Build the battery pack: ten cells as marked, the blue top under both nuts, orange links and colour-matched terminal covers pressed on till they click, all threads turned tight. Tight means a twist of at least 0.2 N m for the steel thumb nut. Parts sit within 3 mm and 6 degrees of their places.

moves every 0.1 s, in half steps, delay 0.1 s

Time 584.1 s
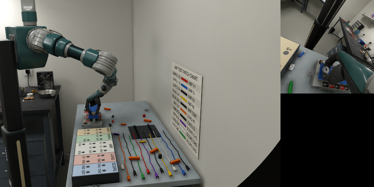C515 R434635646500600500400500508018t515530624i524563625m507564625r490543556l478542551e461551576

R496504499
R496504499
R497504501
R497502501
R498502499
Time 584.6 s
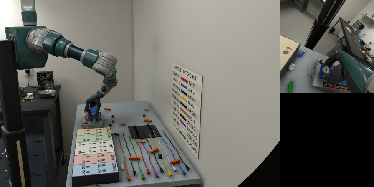C515 R434636646500600500400500507018t515530624i524563625m507564625r490543556l478542551e461552577

hold
R497500501
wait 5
R498498499501516498500
R496498499503534499500t502516495i499493498m499492496
R496498499503562499500t502519493i499491497m499490495
R496498499501584498500t503520493i499490497m499489495
R498498499501596498500m499489496
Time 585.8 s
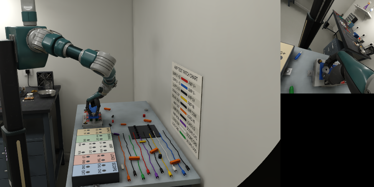C515 R434636646501600500405501531017t515531624i524562625m506564625r490543556l478542551e459551570

R498498499500598500500
R498498499500590500500
R496500500500576500500
R494498500500566500500
R494498500500562500500e473512466
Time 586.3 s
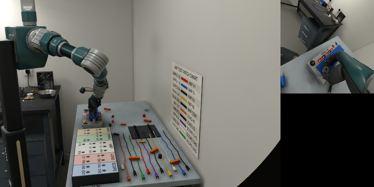C515 R434636646501600499457501590016t515532624i525562625m505563625r490543556l478542551e452547556

R494500500500562500500t502518495m501491497
R494498500501564498500t503519494m501491496
R496500500499570497500
R497500501498580499500
R497498501500590500500
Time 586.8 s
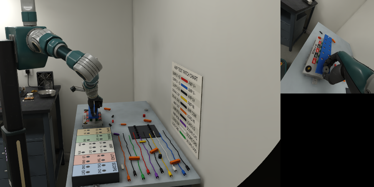C515 R433636646501600499513500599016t514532624i525562625m506563625r490543556l478542551e445552549

R497498501501600498500
R497498501501606498500
R499498502498608499500
R497498501498604499500
R497498501498590499500
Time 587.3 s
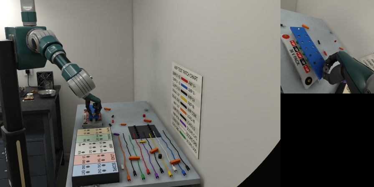C515 R433636646500600500585500553016t515531624i525562625m506563625r490543556l478542551e436573554

R496498500498568499500
R496498500498536499500
hold
R498498499
hold
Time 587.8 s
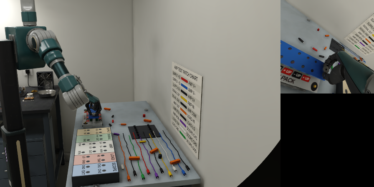C515 R433636646500600501600500506016t515532624i525562625m506563625r490543556l478542551e427589563

Rt503513496i498493498m500493497
R498498499498498499500t500503499i499498499m500498499
R498500499498494499500t500499500i500501500m500501500
R498500499500484500500t500499500i500502500m500502500
R498498499500466500500t500499500i500502500m500502500
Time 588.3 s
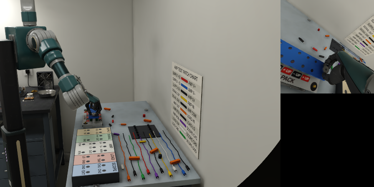C515 R433636646500600500600500508019t515530624i525563625m506564625r490543556l478542551e428588563

R497500501500436500500t500498500i500502500m500503500e544428455
R497500501500410500500t499496500i500505500m500504500r500499502l500499501
R498500499500396500500t499496500i499504500r500498506l501498505
R496498499500392500500t500497500r500499505l500499504
R496498500500394500500t500499500r500499503l501498504
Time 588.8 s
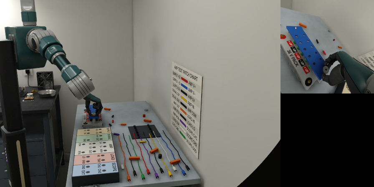C515 R433636646501600499577500564028t515525624i525568625m506569625r490541558l478541552e437570552

R496498500501400503500r500500502l500499504
R497498501501412503500r500500502l501499504
R499498502502424501500r500500502
R499500502502434501500r500500502
R500500500502438501500r500500502
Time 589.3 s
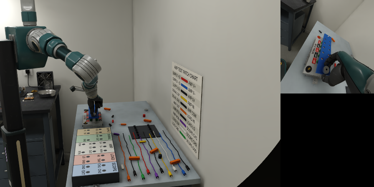C515 R433636646502600499503501600030t515524624i524569625m506569625r490541563l479539559e445552549

R500498500500440500500r500500502e529472529
R497498501500440500500
R497498503500436500500
R493500502499426502500r500500501
R493498502499416502500
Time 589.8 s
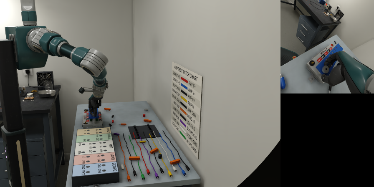C515 R434636646502600499450502587030t515524624i524569625m506569625r490541565l479539559e452547556

R495498502502404501500
R495500502502396501500
R497498503500392500500
R497498501498392499500e527518590
R496500500498390499500
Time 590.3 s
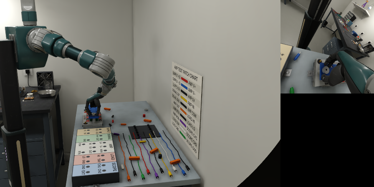C515 R434636646501600501402501518030t515524624i524569625m506569625r490540566l479539559e459553572

R496500500500390500500
R496500499501390498500e513504587
R496500499499392497500
R497500501499392497500e508490583
R496500500501392498500
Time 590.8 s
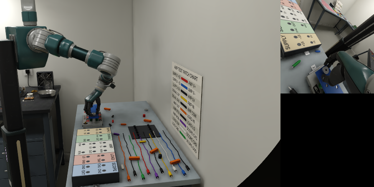C515 R433636646500600501430501428030t515524624i524569625m506569625r490540566l479539559e463555595

R498500499501404498500
R496500499499422497500e500492543
R497500501498454499500
R497500501500482500500
hold
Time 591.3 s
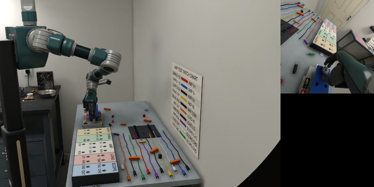C515 R433636646500600501499501400030t515524624i524569625m506569625r490540566l479539559e464553609

hold
R496500500501504498500t500505500i500495500m500496500
R497500501499506497500m500495500
R497498501499516497500t500505500i499495500m500495500
R497498501500530500500t500502500i499495500m500495500
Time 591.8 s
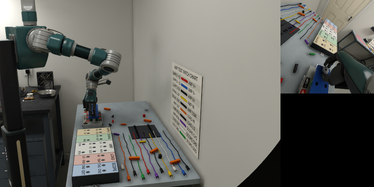C515 R433636646501600501498501400023t515527624i524565625m506566625r490540566l479539559e464553609

R498500499500558500500t500499500i500499500m500495500
R498500499500586500500t501501500i500498500m500499500
R497500501500602500500t502510497i499495498m500497498r500500499e501502438
R499500502500608500500t503519494i499492497m500494496r500500497l500500498
R497498501500608500500t503523492i498490496m500490495l501500497
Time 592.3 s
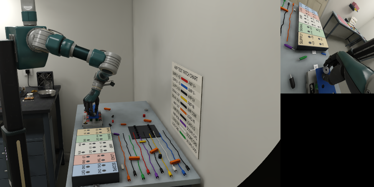C515 R433636646502600500443501418020t515528624i524563626m506563626r490540566l479539559e464555600

R498498499502608501500t501514496i499493498m500492497r500500497
R498498499502608501500t501515496i499492498m499491497r500500497l501501497e487486407
R498498499500608500500t502518494i499491497m499490496
R497498501500608500500t503520494i498490497m499489496r500500497l500500498
R497498501501610498500m500489495l500500498
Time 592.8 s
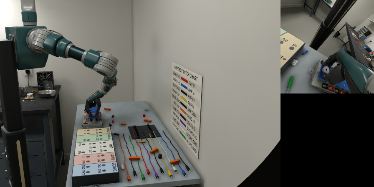C515 R434636646501600499400501503017t514531624i524562625m506564625r490540561l479540555e461553578

R498498499501610498500i498491497r500501497l500500498
R498498499501606498500t502517495i498491497m500490496l500501498e471470426
R498498499501592498500t502519493m499489495r500501498
R498498499502578501500i498490497m499488495r500501498l500501499
R497498501502568501500l500501499e474500462
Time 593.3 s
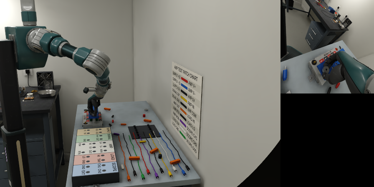C515 R434636646501600499444502583017t515531624i524562625m507564625r490541558l479540552e453547558

R496498500501562498500r499501499
R496498500499560497500t502518494r499501499l500501499e470520467
R496498500498562499500t502513496i498492497m500491496
R496498500500568500500t502512497i499493498
R497498501501576498500t502513496
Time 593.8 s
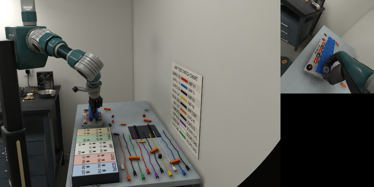C515 R433636646500600499498501600017t515531624i524562625m506564625r490543556l478542551e446551550

R497498501501582498500t502516495i499491497m499490496
R497498501501594498500t502519494i498491497m499489496
R497498501500604500500m499489495
R497498501500608500500t502517494m500490496r500501500e459602540
R498498499498606499500t502519494i498490497m500489496
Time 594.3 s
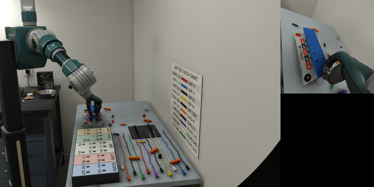C515 R433636646500600500569500572017t515531624i524562625m506563625r490543556l478542550e438567550

R498498499498594499500
R498498499498574499500t502520493i498491497m499489495
R496498499498542499500t502514496i499494498m499492497
hold
hold
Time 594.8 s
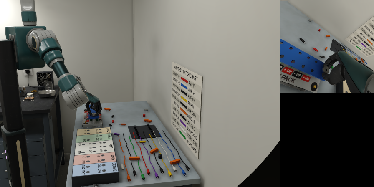C515 R433636646500600501600500507017t515530624i524562625m506563625r490543556l478542550e427588562

Rt501514496
Rt501511497i498495498m500494497
Rt500504499i499498499m500498499
R498498499500494500500t500499500i500501500m500501500
R498498499500484500500t500499500m500501500
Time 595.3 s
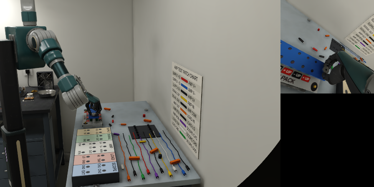C515 R433636646500600501600500507018t515530624i524563625m506563625r490543556l478542550e427589563

R498498499500470500500t500498500i500502500m500502500e525464480
R497500501500444500500t500498500i500502500m500503500
R499500502500416500500t499496500i500505500m500504500r500499501l500499501
R498498499500398500500t499496500r500500503l501497503
R496498500500392500500t500498500r500499504l500499504
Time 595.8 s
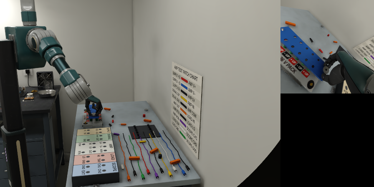C515 R434636646500600500589500545026t515526624i524566625m506567625r490543556l478542551e434577555

R496498500502394501500i499501500m501501500r500497505l501499503
R496500500502400501500r500498506l501500505
R497498501502412501500r500500504
R499498502502424501500r500501503l500500504
R499498502502432501500r500500502
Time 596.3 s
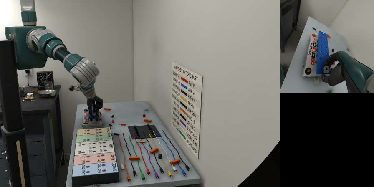C515 R433637645501600498520501598030t515524624i524569625m507569625r490541564l479539557e443555548

R499498502502436501500e532464523
R499498502502438501500r500499501e537464536
R499498502500438500500
R497498501500436500500e528484537
R495498502499426502500
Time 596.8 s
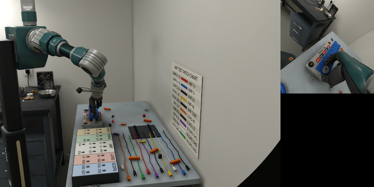C515 R434636646501600499462501593030t515524624i523569625m507569625r490540566l478539559e452546555

R495498502500418500500
R495498502500408500500
R495498502500398500500
R495498502499392502500
R495500502499390502500e526518592
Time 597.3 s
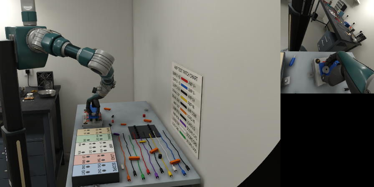C515 R434636646502600500409502540030t515524624i523569625m507569625r490540566l478539559e459549569

R497500501500390500500
R497500501501390498500
R496500500499392497500e512506591
R496500500499392497500
R496500499499390497500
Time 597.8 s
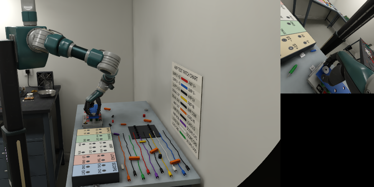C515 R433636647501600501416501446030t515524624i523569625m507569625r490540566l478539559e464553592

R496500499500390500500e501496574
R497498501501402498500
R497500501501418498500
R496500500499446497500
R496500499498476499500
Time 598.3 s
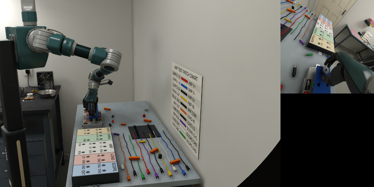C515 R433636647501600502490502400030t515524624i523569625m507569625r490540566l478539559e465552609

hold
R498500499
Rt500501500i500499500m500499500
R497500501501502498500t500505500i500495500m500495500
R497500501500504500500t500505500
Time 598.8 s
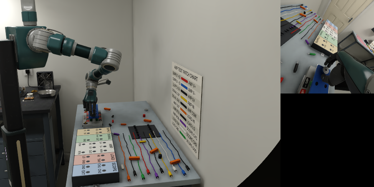C515 R433636646501600501501501400030t515524624i523569625m507569625r490540566l478539559e465552611

R498500499500512500500t500505500i500495500m500495500
R498498499500522500500t500505500i500495500m500495500
R498498499500546500500t499500500i500495500m500499500
R497500501500576500500t500502499i500499499m500498499
R497500501500598500500t502511497i499496498m499495497r500500498l501500499e501502442
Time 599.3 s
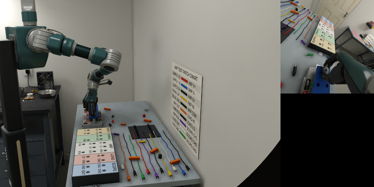C515 R433636646501600501483501402020t514528625i524563626m507564626r490540566l478539559e465552608

R497500501501608498500t503519494i499493497m499491496r500500497l501500497
R497500501501610498500t504521493i498490497m499491496r500500497
R498498499500610500500t504521493i498489496m500490496r500500497l501500497e493496413
R498498499502610501500r500500497
R498498499500610500500r500500497l500500498
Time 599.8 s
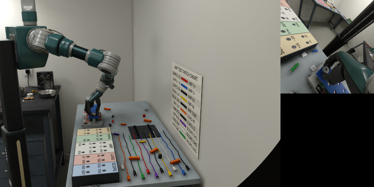C515 R434636647502600500410501457017t514531624i524563625m506562625r490540563l479539556e464553590

R498498499500610500500r500500497l500500498
R498498499501610498500e477474407
R498498499501608498500t505520493r500501497l500501498
R498498499501606498500
R498498499503598499500
